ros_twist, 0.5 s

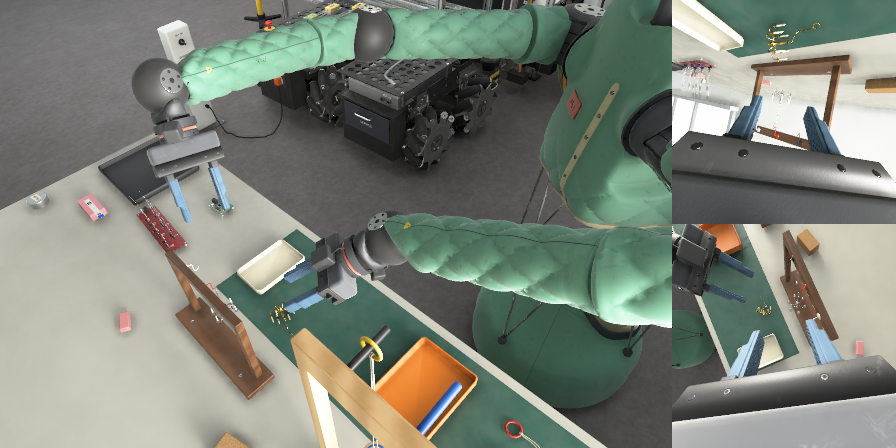R 940 267 253, -18 52 -84, 88 46 9, 55. L 811 358 120, 85 0 -53, 0 100 0, 55. Camera 717 864 788, 1 -70 -71, -99 7 -8

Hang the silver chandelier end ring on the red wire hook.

finished: true
